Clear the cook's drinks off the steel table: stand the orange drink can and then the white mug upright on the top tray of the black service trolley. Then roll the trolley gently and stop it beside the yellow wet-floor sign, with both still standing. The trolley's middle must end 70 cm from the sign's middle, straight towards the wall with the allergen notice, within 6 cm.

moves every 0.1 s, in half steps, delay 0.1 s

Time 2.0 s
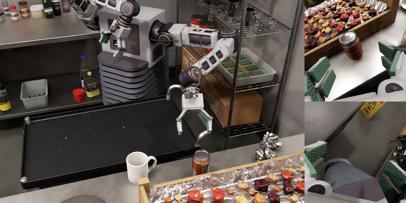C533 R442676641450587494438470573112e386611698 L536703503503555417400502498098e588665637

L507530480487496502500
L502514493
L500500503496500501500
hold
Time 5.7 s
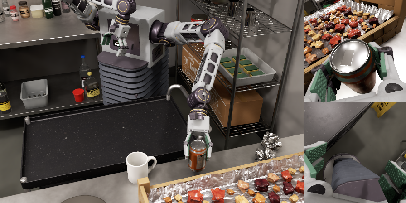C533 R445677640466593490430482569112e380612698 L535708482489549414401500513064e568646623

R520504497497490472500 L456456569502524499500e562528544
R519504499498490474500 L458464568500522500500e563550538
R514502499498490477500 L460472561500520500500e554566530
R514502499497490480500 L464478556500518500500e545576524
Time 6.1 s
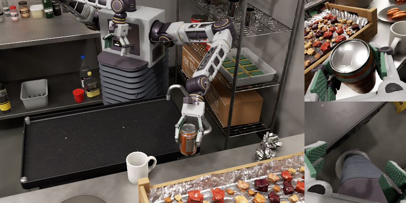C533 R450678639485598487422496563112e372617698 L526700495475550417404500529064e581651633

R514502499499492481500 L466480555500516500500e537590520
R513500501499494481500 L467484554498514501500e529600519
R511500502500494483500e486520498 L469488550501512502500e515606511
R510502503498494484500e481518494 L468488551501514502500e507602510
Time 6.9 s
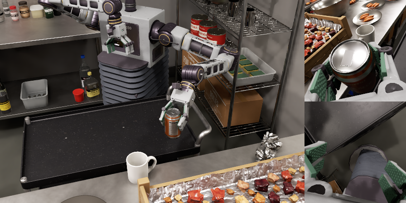C533 R456680638513598485418519554112e361625697 L512696516458550424413500549064e591690640

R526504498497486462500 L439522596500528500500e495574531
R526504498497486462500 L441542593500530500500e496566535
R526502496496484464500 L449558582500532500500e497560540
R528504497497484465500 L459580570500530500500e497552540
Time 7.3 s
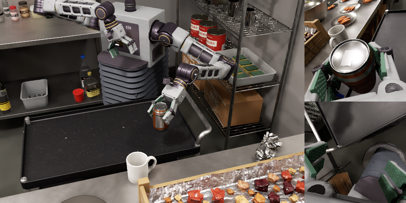C533 R462681637540591486421542544112e353635696 L500703535443549434424501565064e590707648

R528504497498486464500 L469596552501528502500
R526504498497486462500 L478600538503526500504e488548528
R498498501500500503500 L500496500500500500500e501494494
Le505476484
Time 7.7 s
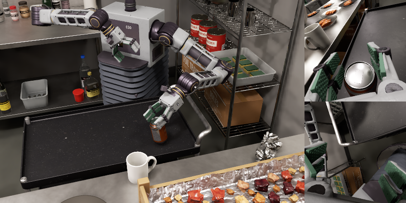C533 R467682637561578489429560535112e346650693 L496717544432547444437502578062e589719656

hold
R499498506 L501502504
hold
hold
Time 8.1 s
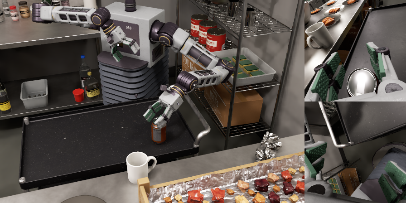C533 R465682636554584488425554538112e348645694 L496713542435547441433501575058e589716654

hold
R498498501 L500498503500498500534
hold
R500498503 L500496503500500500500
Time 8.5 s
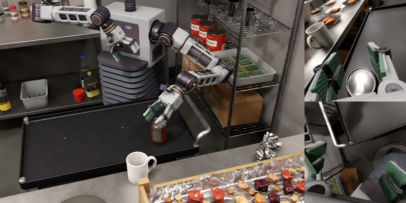C533 R465682636554584488425554538112e348645694 L496713542435548440433501574066e589716654

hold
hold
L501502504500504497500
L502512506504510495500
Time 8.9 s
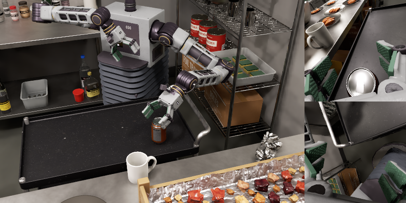C533 R465682636554584488425554538112e348645694 L496713542435548441433501574092e589716654

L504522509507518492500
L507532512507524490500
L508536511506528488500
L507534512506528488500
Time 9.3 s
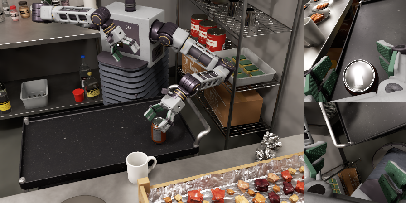C533 R465682636554584488425554538112e348645694 L497720544431554453444501583092e590714653

L505526511506522491500
L504520509505516494500
L503516508505516494500
L503516508504514492500e501478482
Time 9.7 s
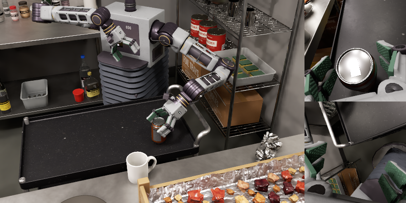C533 R465682636553584488425554538112e348645694 L498726545428560466458501591092e589712650

L505516506502512493500e501480484
L503514508504512495500
L502506506503508498500
hold
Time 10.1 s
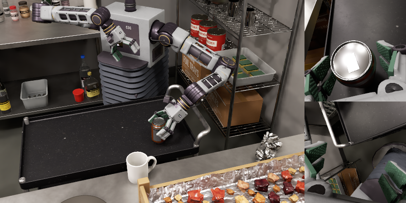C533 R465682636554584488425554538112e348645694 L499730546428564475467500594092e589709648

hold
L501496504499500498466
hold
hold
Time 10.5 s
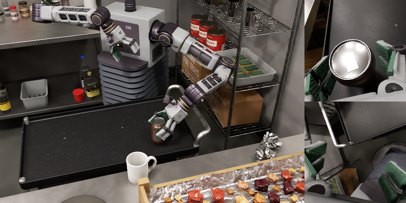C533 R465682636554584488425554538112e348645694 L499730546428565475468500595085e589709647

hold
hold
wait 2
R504498502498498494500 L496488505500506500490
R510500500497496490500 L493476508500512500500
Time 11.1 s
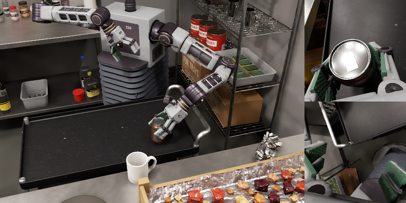C533 R465682636554584488425554538112e348645694 L499730546428565475468500595065e589709647

R520504497494492482500 L478462521500520500500
R529508496492488476500 L459456542500530500500
R536510496489486471500 L439462562498536501500
R538508494489486468500 L427474573498536501500e488484474
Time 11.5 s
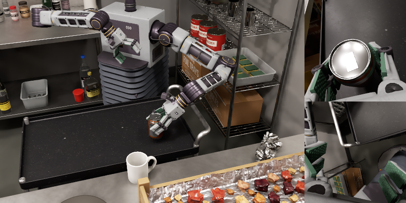C533 R470683635564576489430564532112e347652692 L495725550425565487482500598065e588706643

R540508493489486468500 L426494574500536500500e484490472
R540510493489486468500 L430508571500538500500
R540512493489486468500 L449520555501534502500
R540508493489486468500 L469526532500528503500
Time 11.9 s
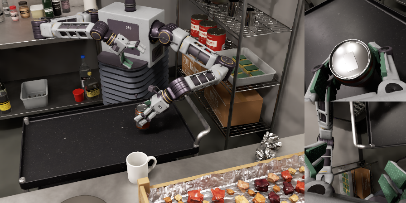C533 R478686633580559491443580519112e346667688 L479724565424565507509500600065e585704638

R538508494489484468500 L487524517498518501500
R539510496489484468500 L496518508
R538508494489486468500 L501510504
R536508496490488470500e539594492
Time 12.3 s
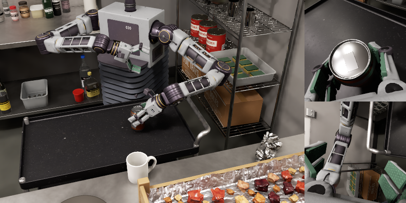C533 R487688631592538498462592507112e350687685 L475729569426565517523500597065e581709636

R529506496491490474500e538578494
R520504497493492480500e530558498
R511500502
R504500502499498496500
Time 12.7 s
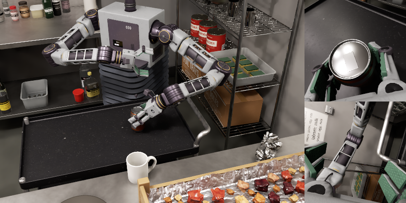C533 R493690629598521504479598498112e357703683 L475730569426565517523500597065e581709636

hold
hold
L500498503500500500540
L498498504500500500540
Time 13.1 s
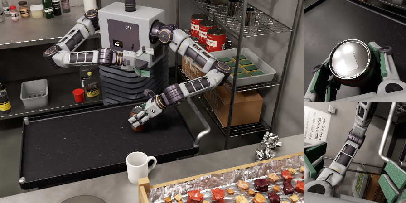C533 R494690629598519505481598498112e358705683 L475730569426565517523500597065e581709636

L498498504500500500540
L500496503500500500536
hold
hold
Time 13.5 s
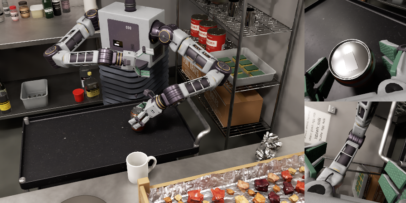C533 R494690629598519505481598498112e358705683 L475730569426565517523500597109e581709636

hold
L504484502
L513466501
L525442497499496498500
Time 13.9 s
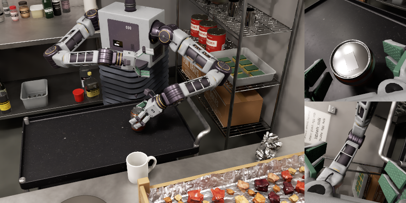C533 R494690629598519505481598498112e358705683 L476728569426564518523500597110e581709636

L533424491500488497500
L535420477502478496500e517456500
L533426456502470493500e512452493
L526438441502468493500e495476484
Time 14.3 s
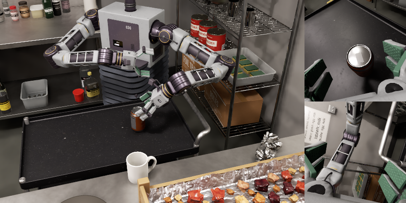C533 R494690629598519505481598498112e358705683 L483714564426566509511499599110e585701636

L520448433501470494500e472516471
L516456431501472494500e453540463
L513464426501472494500e441544456
L511468423501474494500e433538452
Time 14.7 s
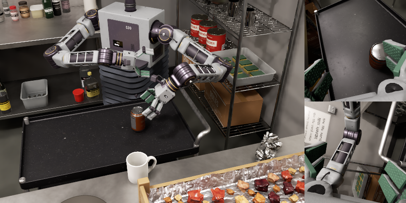C533 R494690629598519505481598498112e358705683 L487704549428570494489497599110e581701631

L510472419501474494500e422534448
L507474408500472493500e409528443
L506480399500470493500e409510443
L503486396500470493500e421486446
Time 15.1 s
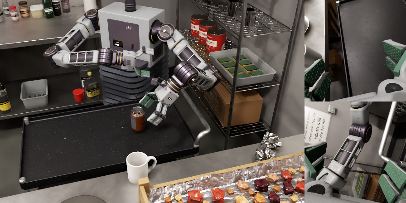C533 R494690629598519505481598498112e358705683 L490698530434573482470496595110e565708621

L504490393500468493500
L502496392500466493500
L501506393499466491500
L499516397500464490500
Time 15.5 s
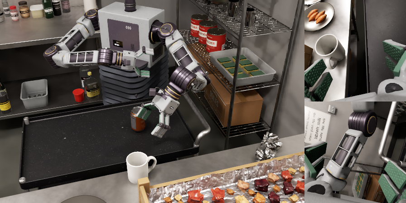C533 R494690629598519505481598498112e358705683 L491697506443576469449497586110e550703611

L496522414500466493500
L494520438498474494500
L497516465498484494500
L499506488498492497500
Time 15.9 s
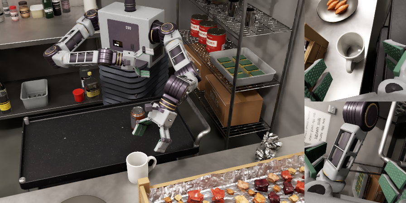C533 R494690629598519505481598498112e358705683 L490702489454579460432498574110e538695605

hold
hold
hold
L497496502
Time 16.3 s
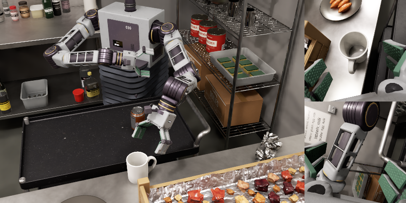C533 R494690629598519505481598498112e358705683 L490703488455579458431499572110e537694604

L497496502
L488502494500498497500
L478514484
L466536478502498496500
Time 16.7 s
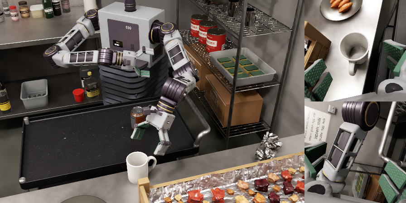C533 R494690629598519505481598498112e358705683 L489704487456579458430500572110e535694604

L463556473504496495500
L466558473
L473548477
L479536485
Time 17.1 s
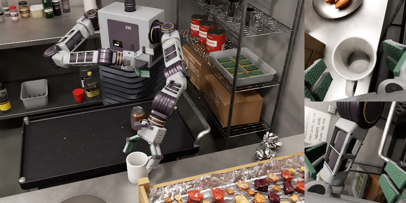C533 R494690629598519505481598498112e358705683 L481716480459581459429499571110e524689602

L483526490
L490514497
hold
hold
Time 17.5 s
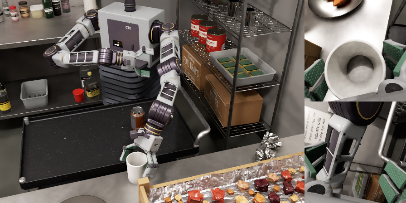C533 R494690629598519505481598498112e358705683 L479721477459581459429500571110e517684601

L501496509499500498460
hold
L499496508
hold
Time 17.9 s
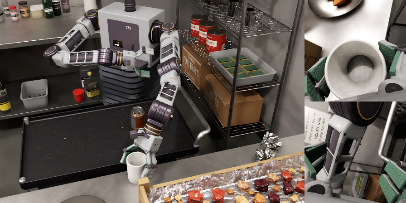C533 R494690629598519505481598498112e358705683 L479721477459581459429501571089e517684601

hold
hold
L500494510
L500478510500498500491
L500456510
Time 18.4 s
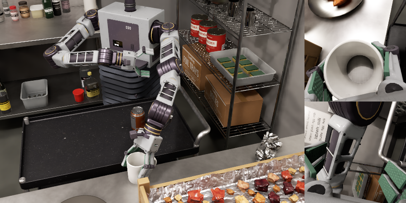C533 R494690629598519505481598498112e358705683 L479721477459581459429500571076e517684601

L502424513498496501500
L504402519
L507392527500494500500
L509390536500492500500
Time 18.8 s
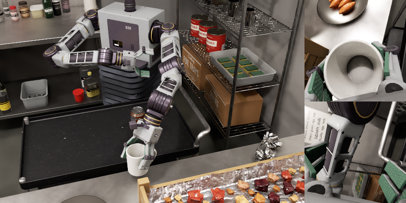C533 R494690629598519505481598498112e358705683 L479709478460581457428500569076e519682601

L512402543500492500500
L517414547500494500500e532500504
L520428555500494500500e541508505
L522442563500492500500e546522509
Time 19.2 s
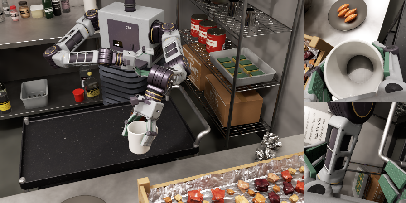C533 R494690629598519505481598498112e358705683 L482688485463581455424501565076e526683601

L522452571501492502500e547526510
L524468574503492500500e551528515
L527482577503492500500
L527496582502492499500
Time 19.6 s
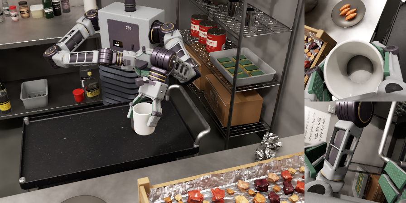C533 R494690629598519505481598498112e358705683 L487679499466581452420501559076e538689604

L531510586502492499500
L532522588503492500500
L529532580503494500500
L526538573503494500500e569524544
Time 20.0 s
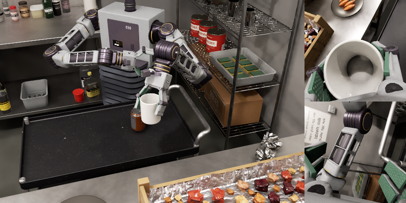C533 R494690629598519505481598498112e358705683 L493681517469581450416501554076e554698611

L522540563503494500500e570510545
L519540556502494499500
L517540550502494499500
L516540545
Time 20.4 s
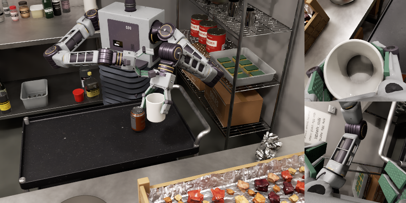C533 R494690629598519505481598498112e358705683 L498690530471581449413501550076e569701621

L514542539500496500500
L513542538500496500500
L512542536502496499500e517530530
L512548536502494499500e494564526
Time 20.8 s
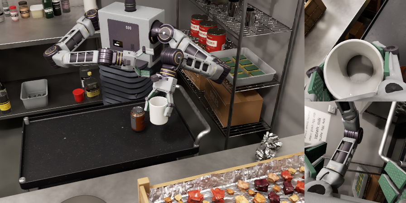C533 R494690629598519505481598498112e358705683 L500700538473581447412501547076e579702630

L510564535502494499500e479592533
L512574536502494499500e481590541
L511584532502492499500
L507592527502492499500
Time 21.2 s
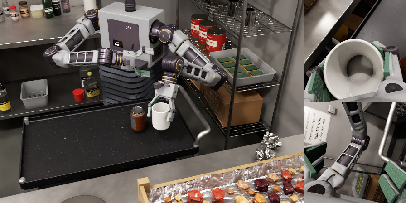C533 R494690629598519505481598498112e358705684 L503713545475581447410501544076e577718638

L504580519500492500500
L501560512
L502538506
L501522504502498499500
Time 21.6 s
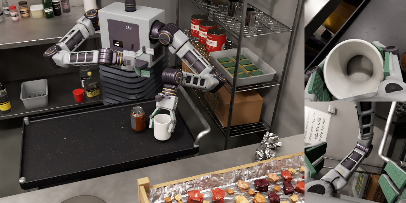C533 R494690629598519505481598498112e358705683 L504731549477581446408500539076e578728648

L500506503
hold
hold
L500496503
hold
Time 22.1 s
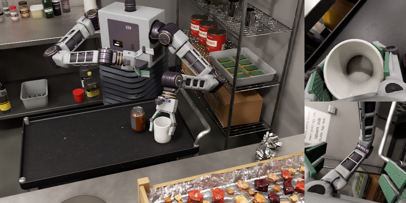C533 R494690629598519505481598498112e358705683 L505734549478581446408500538076e577728649

hold
hold
L500494503
hold
hold
hold
L500496503500500500529
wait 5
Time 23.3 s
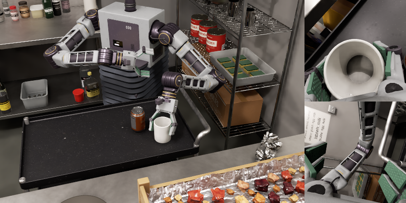C533 R494690629598519505481598498112e358705683 L505734549478581446408500538088e577728648

hold
hold
R502498503498500501463 L501494504
R512510499498500504500 L501480509
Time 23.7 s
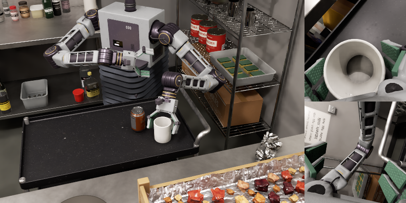C533 R494690629598519505481598498112e358705683 L505734549478581446408500538105e577728648

R524526492497500510500 L503462515
R543546484493502515500 L509436523502496503500
R555562477491502519500 L518418529507490510500
R563572474491504521500 L538418529513484515500
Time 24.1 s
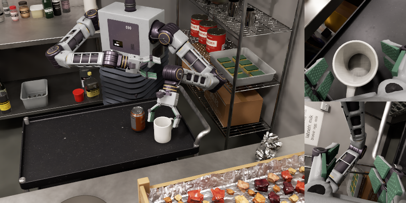C533 R501698626596527503473596495075e362703680 L506724552478582447407498536105e578727648

R567574473489504523500 L557430527519478519500
R568572478489502523500 L579446527520474520500
R563566481490502520500 L593460526521474522470e518496521
R551552488493504515500 L604476523521476522500e535486534
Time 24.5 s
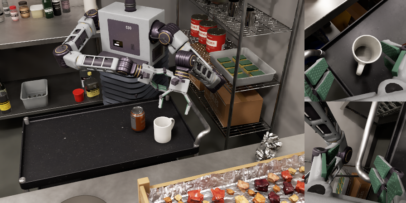C533 R515714620591542500459590489075e375698672 L520711557474584453404481519105e577727647

R535534494495504511500e538482484 L609486520520476520500e542476541
R516516498e521488492 L608498515520474520500e536482543
R504502502e509494496 L605506512520474520500e532482541
L595518508520476520500e526488536
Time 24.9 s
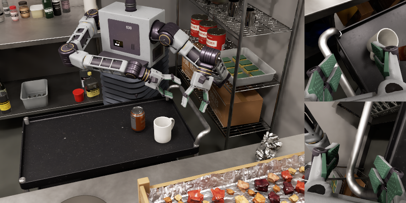C533 R522721618588547498453587487075e383695669 L543710560468586460407464498075e584724655

L578524505520476520500e522486531
L553522501516480515500e514490519
L530516500511486509500
L511508502
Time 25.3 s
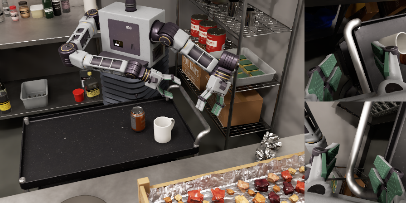C533 R522721618588547498453587487075e383695669 L557715561462586466414454479075e589723662

L502500503501498502500
hold
hold
R520504503 L492514493
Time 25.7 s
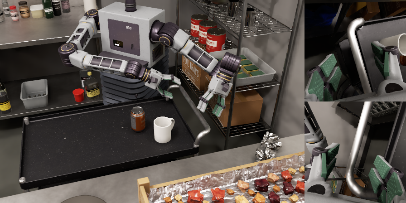C533 R522721618588547498453587487075e383695669 L558715561461586466415453477075e589723662

R540514500 L484530485
R556522501 L479542481499498498500
R557524500499500498500 L476546481
R550520503 L478542484
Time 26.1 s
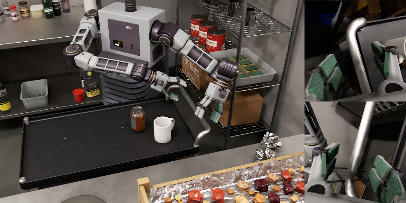C533 R531725618588547498453587487075e389696667 L555723557462586466415453476075e588724662

R537514503 L482530489500500500500
R520506503 L489514495
R507500502
hold
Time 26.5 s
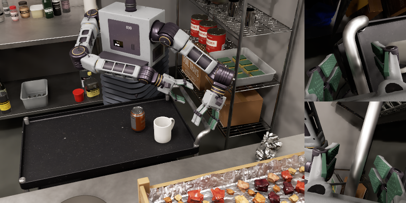C533 R537728618589546498454588487075e397699667 L552729554462586466415454476075e587725662

R500498503500500500460 L500496503500500500460
R500498503500500500460 L500496503500500500460
R500496503500500500460 L500496503500500500460
R498496504500500500460 L500496503500500500460
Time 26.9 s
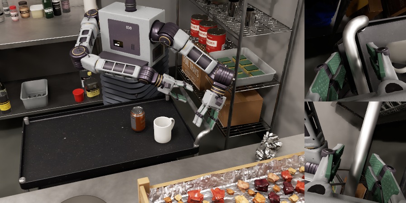C533 R538728618589546498454588487047e398699667 L552729554462586466415454476047e587725662

R498496504500500500463 L500496503500500500463
hold
L497496502
R495492504 L491496501
